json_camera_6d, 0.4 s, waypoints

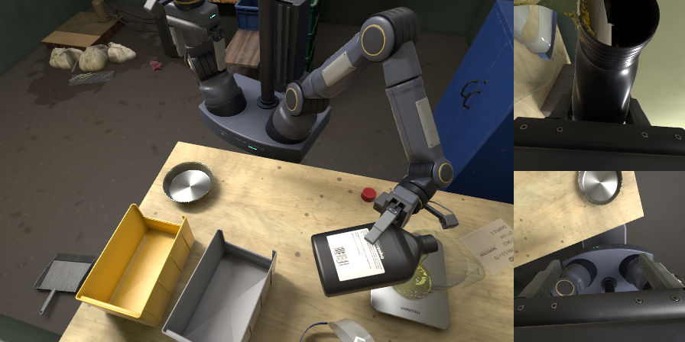R -132 -269 699, 4 61 79, -84 -41 35, 110. L 228 146 597, -71 64 -30, -18 -58 -80, 56. Camera 770, -4 -61 -79
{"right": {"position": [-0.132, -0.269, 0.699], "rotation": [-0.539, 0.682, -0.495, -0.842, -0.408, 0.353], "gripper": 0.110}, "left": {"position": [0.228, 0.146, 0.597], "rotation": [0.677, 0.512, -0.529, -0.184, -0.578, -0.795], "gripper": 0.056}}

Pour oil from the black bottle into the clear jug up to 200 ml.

{"right": {"position": [-0.132, -0.270, 0.699], "rotation": [-0.539, 0.681, -0.496, -0.842, -0.408, 0.354], "gripper": 0.110}, "left": {"position": [0.228, 0.144, 0.594], "rotation": [0.680, 0.514, -0.523, -0.158, -0.593, -0.789], "gripper": 0.051}}
